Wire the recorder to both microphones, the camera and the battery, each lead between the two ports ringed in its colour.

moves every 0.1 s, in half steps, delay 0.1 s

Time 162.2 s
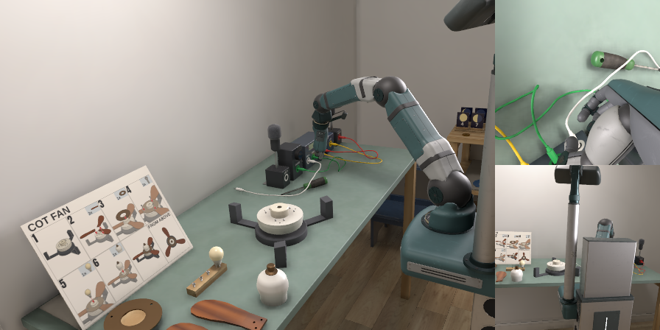C522 R564666685508567574470573438015t518526607i517569608m506544572e604588588

hold
Rm500500501
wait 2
R500496500
R500490500e500490500
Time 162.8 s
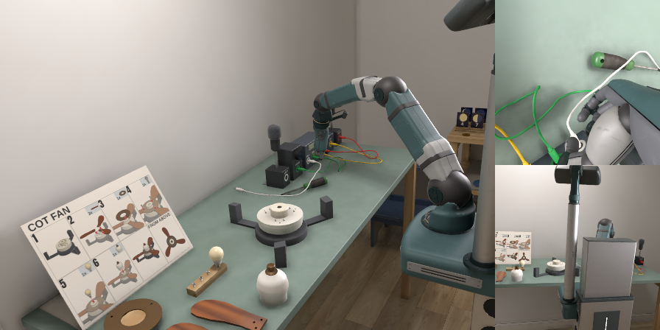C522 R565666685509567574470573438015t517526607i517569608m506543574e605587588

R500480500e500480500
R500470500e500468500
R500462500e500462500
R500452500e500458500
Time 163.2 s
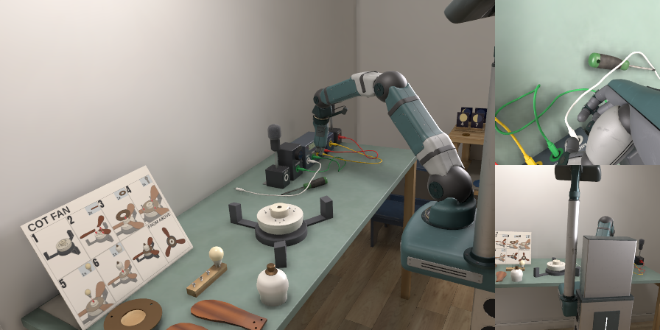C522 R565661685509567574470573438015t517526607i517569608m506543574e605584588

R500448500e502456499
R500450500e502456499
R500456500e500458500
R500458500e500458500
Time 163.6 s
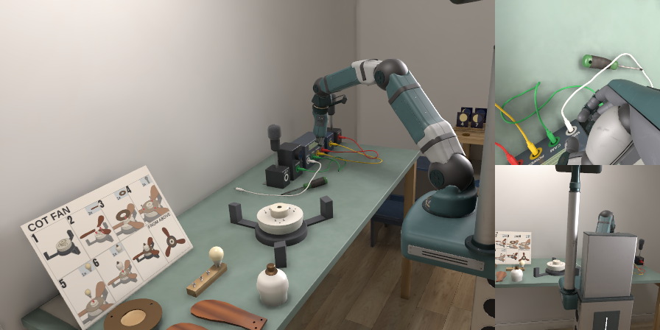C522 R565650685509567574470573438015t517526607i517569608m506543574e605574588

R500458500e500458500
R500460500e500458500
R500460500e500458500
R500460500e500458500
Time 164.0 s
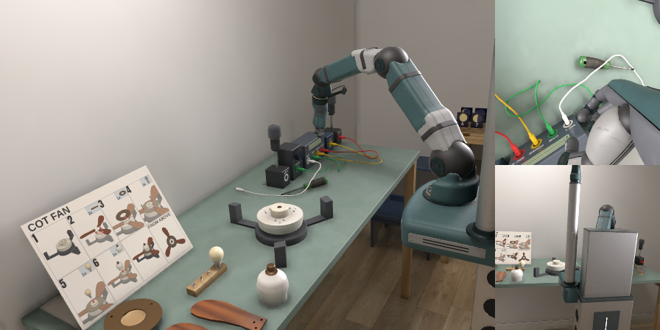C522 R565641685509567574470573438015t517526607i517569608m506543574e605565588

R500458500e500458500
R500456500e500458500
R500460500e500458500
R500460500e500458500
